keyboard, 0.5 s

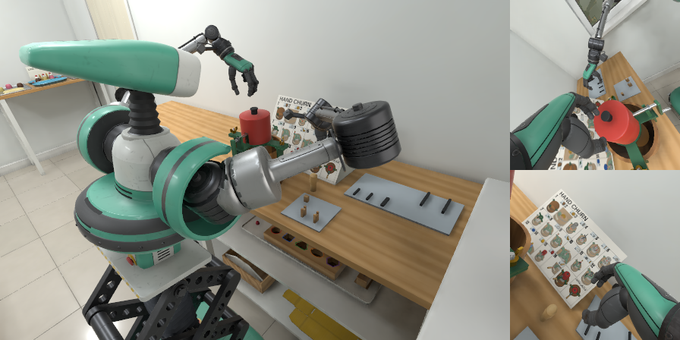R 206 458 902, 10 98 20, 43 -22 87, 52, tips 15 14 125, 23 81 125, 6 81 125, -10 40 66, -21 39 60. L -67 291 1043, 4 100 2, -86 3 50, 43, tips 15 -18 124, 23 -75 125, 6 -76 126, -10 -40 66, -22 -39 59. Base. Camera 669, -5 52 86, 100 9 0

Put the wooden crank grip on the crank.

R> a27 f85 w13 k10 e1 j5 x6 thumb 0 3 0 index 0 -7 0 middle 0 -8 0 ring 0 1 0 little 0 0 -1 L> a5 r4 w4
